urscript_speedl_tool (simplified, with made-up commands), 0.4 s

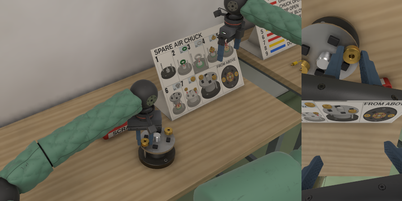R 303 741 1201, 0 100 0, 67 0 75, 110. L -25 882 853, 0 100 0, -100 0 -7, 28. Camera 986, 0 64 77, 100 1 0

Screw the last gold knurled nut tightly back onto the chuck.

right: speedl(in_tool([-0.001, 0.002, 0.001, 0.00, 0.00, 0.00]), a=5)
right: rq_move(0)
left: speedl(in_tool([-0.002, -0.001, 0.001, 0.00, 0.00, -1.14]), a=5)
left: rq_move(165)
